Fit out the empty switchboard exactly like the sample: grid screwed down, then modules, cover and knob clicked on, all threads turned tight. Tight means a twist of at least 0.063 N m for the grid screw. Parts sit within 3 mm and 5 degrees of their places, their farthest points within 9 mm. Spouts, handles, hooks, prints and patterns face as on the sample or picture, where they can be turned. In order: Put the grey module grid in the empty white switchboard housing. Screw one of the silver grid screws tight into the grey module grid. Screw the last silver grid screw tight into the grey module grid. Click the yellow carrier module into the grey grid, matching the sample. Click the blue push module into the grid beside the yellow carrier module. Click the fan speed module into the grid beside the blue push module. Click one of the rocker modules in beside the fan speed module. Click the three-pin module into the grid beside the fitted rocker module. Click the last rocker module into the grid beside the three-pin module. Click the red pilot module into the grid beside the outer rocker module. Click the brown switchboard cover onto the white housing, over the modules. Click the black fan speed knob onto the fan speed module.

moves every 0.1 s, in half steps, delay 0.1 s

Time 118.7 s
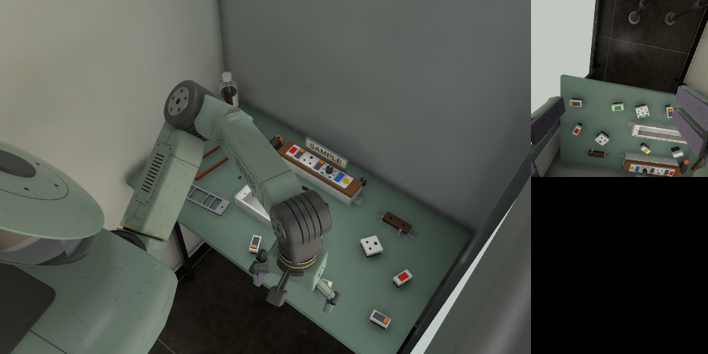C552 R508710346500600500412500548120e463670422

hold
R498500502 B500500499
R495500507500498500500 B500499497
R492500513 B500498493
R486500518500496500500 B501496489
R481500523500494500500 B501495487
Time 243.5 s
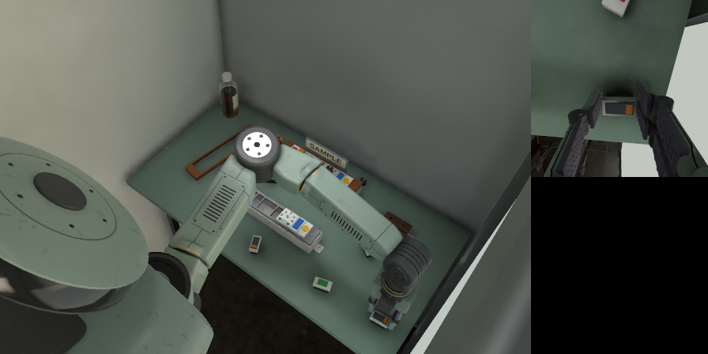C552 R562772361500600500584500445041e492698417

R500490500
R500476500
R495456503500498500500
R490442512500492500500
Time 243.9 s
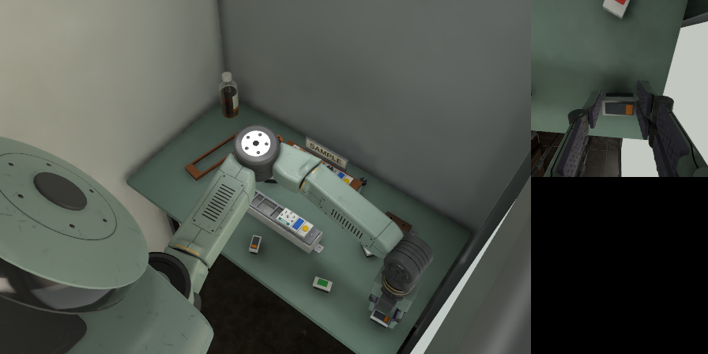C552 R561767361500600500584500446041e491695417

R474444532500480500500
R456460551500470500500
R438476570500458500500
R426488582500450502500e394490531
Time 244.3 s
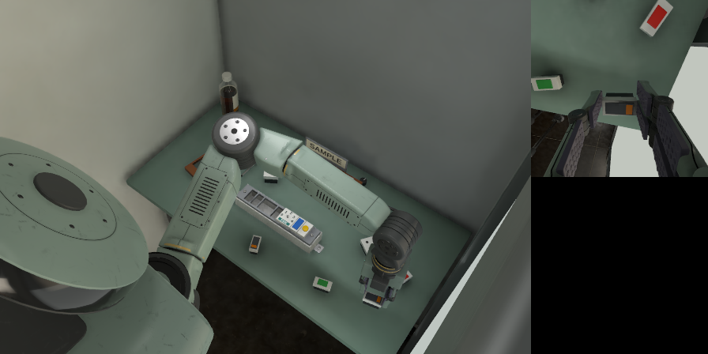C552 R554757369501600500592499461041e482690419

R420492591500446502500
R422494589500446502500
R420494589500446502500
R418494590500446500500
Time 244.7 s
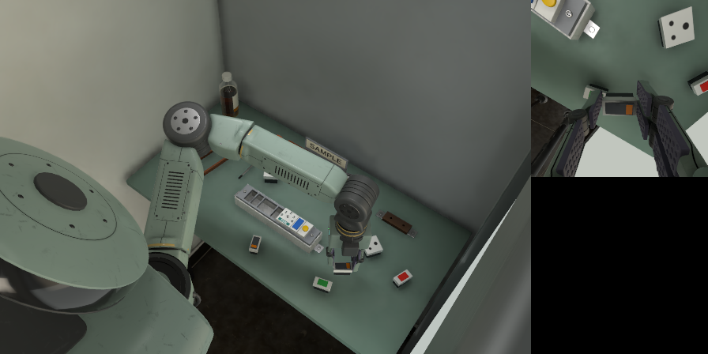C552 R537756389500600500600500502041e458687425

R422494589502446500500
R420492591502444502500e397496487
R421492587500446502500
R422494587500448500500
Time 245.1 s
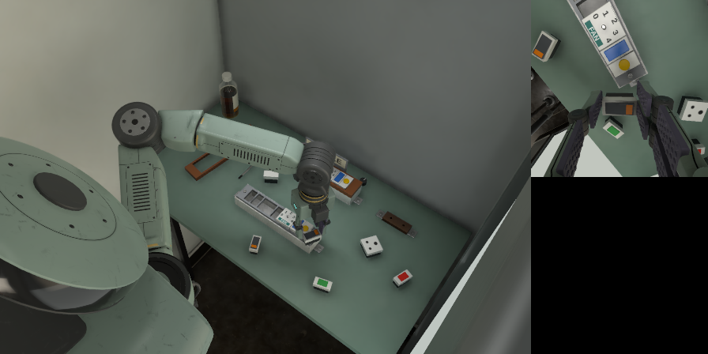C552 R519754409500600500591500542041e433685423

R425494586500450500500
R435496573500454502500
R448504559502464502500
R463514544502474500500
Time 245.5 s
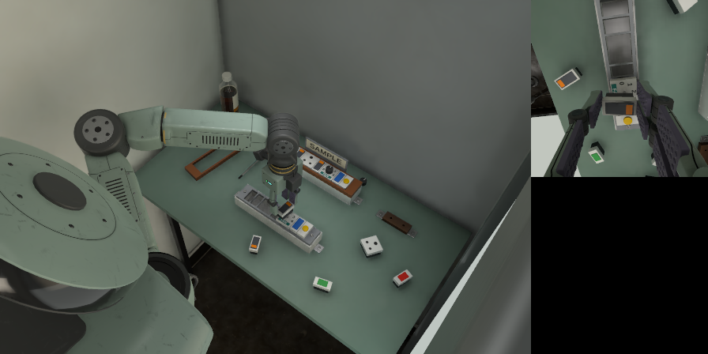C552 R503753428500600500568500574041e413684417

R481520523500486500500
R492522509
R500514500
hold
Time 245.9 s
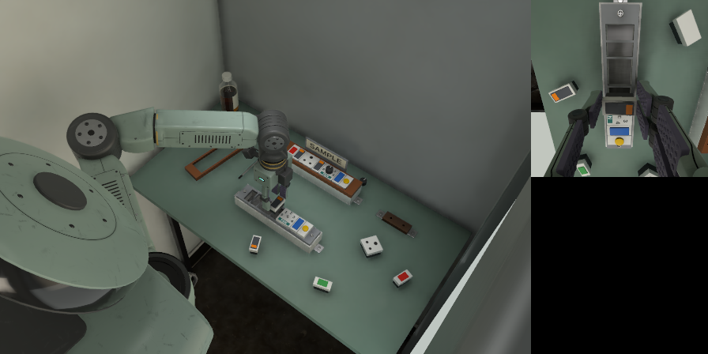C552 R500757431500600499563500578041e411686416

R500500500
hold
hold
R500506500
R502514500
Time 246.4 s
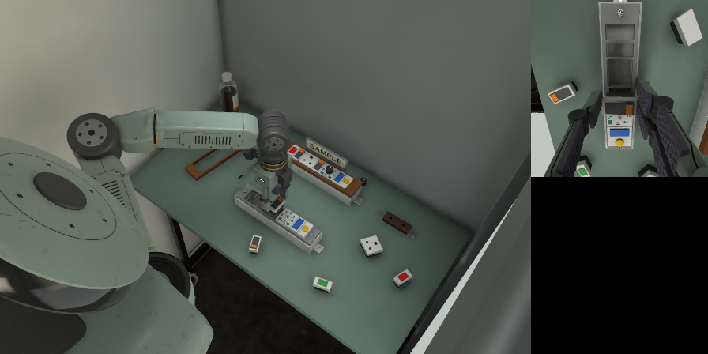C552 R500758431500600500563500578041e411686416

R502520500
R500524500
R498526500
R500524500
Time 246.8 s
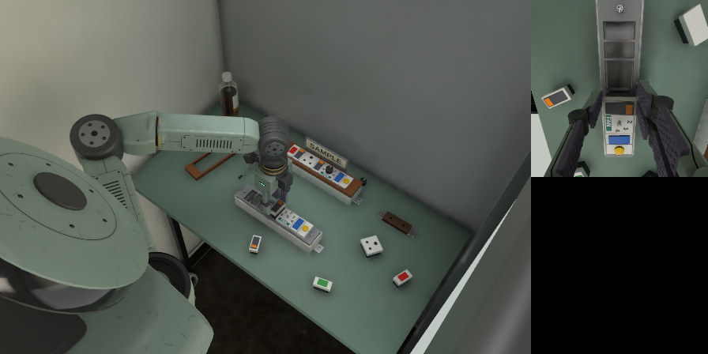C552 R500763431500600500563500578041e412688417

R500524500
R500530500
R500528500
R500528500
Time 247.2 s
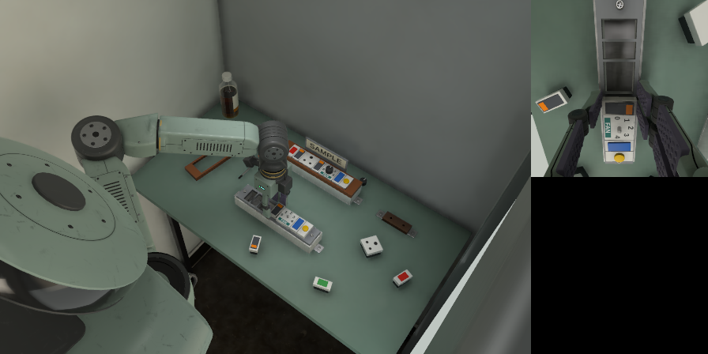C552 R500765431501600500563500578041e412690418

R500532500
R500536500
hold
hold
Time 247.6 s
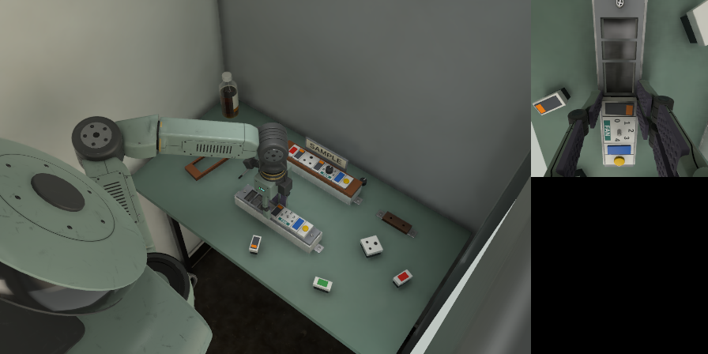C552 R500766431501600500563500578041e412690418

R500520500
R500512500
R500506500e502506502
R500500500
R500498500
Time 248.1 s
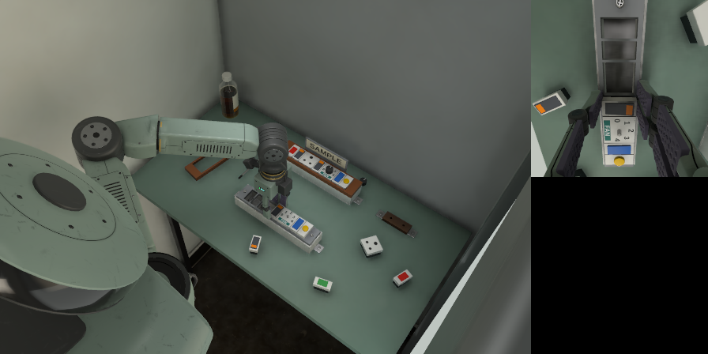C552 R500766431501600500563500578041e411691418

R500498500500500502516
hold
hold
hold
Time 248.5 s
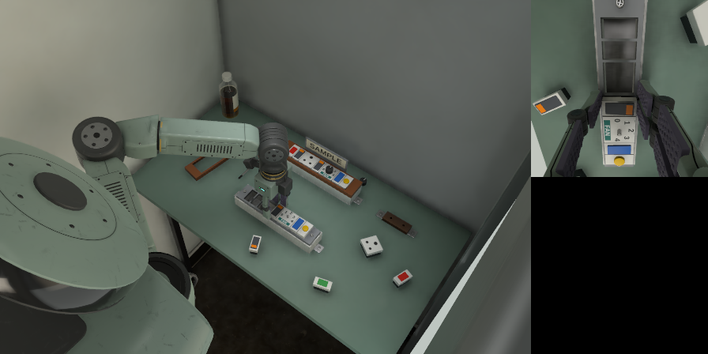C552 R500766431500600500563500578049e412691418

hold
hold
hold
hold
R500490500
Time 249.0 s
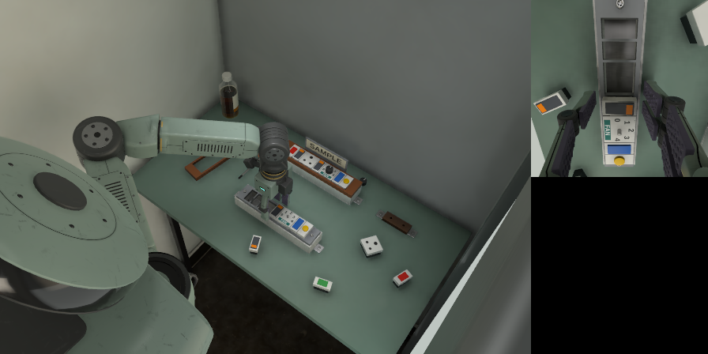C552 R500766431500600500563500578057e412690418

R502480500
R511466496502504500500
R527460489500508500504
R551470479500514500500
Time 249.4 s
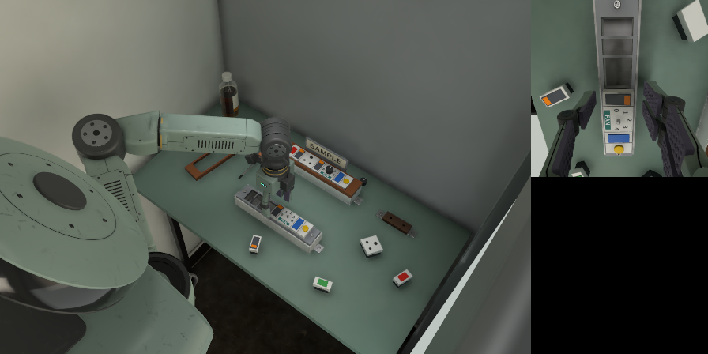C552 R503759429500600500565500576058e414687418

R575486471500522500500
R592496464500526500500
R601500460500528500500
R605500459500530500500
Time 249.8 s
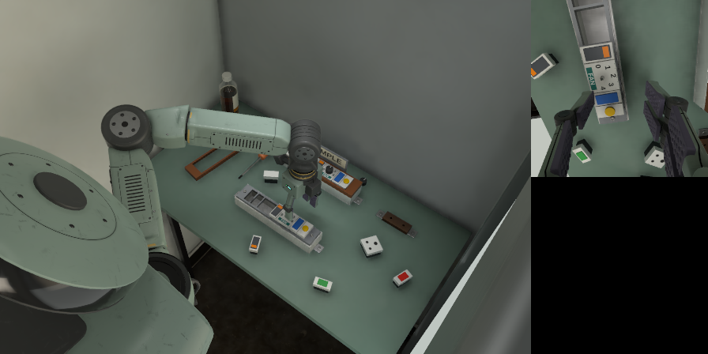C552 R519757423500600500576500565061e427686422

R605500459500530500500e605512516
R605500459500530498500e604516509
R608500457500530498500e607516502
R595500461500528498500
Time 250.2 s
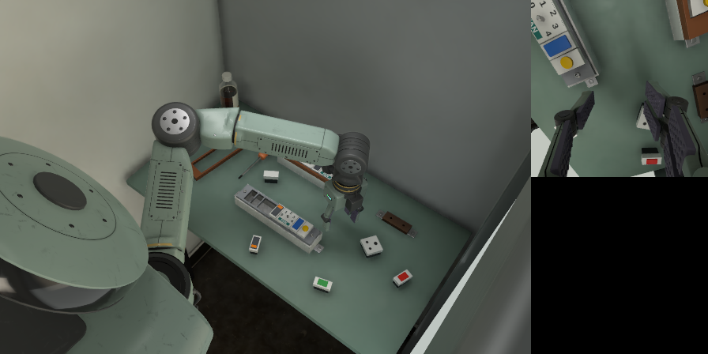C552 R546757413499600500590501543061e457689425

R586502465500526498500
R566516476500518498500
R544528484500512498500
R522530492
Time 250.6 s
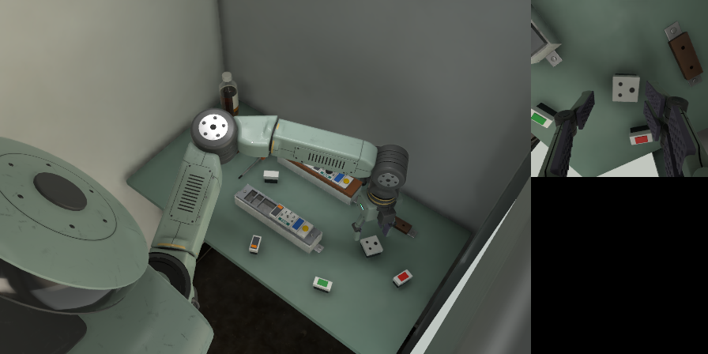C552 R561761407500600500596500529061e472692423

R507524497
R500512502
hold
hold
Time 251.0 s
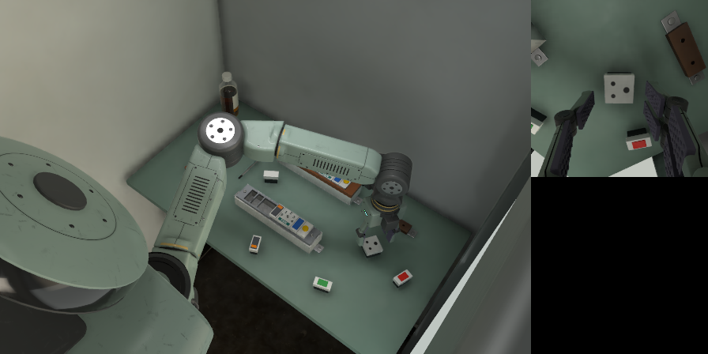C552 R562764406500600500596500528061e473694424

hold
R500508500
R500518500
R500526498
R500530498
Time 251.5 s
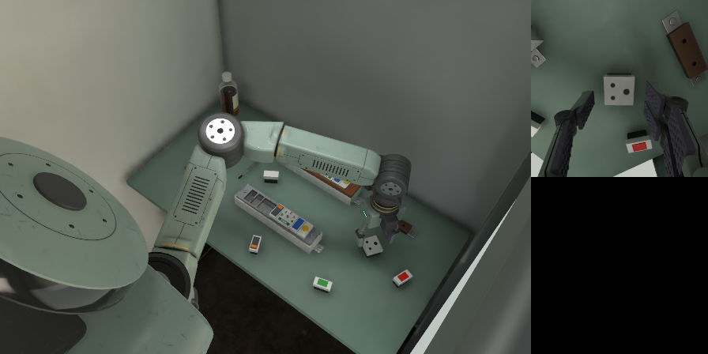C552 R562766406500600500596500528061e473695424

R498528500
R500522500
R500510500
hold
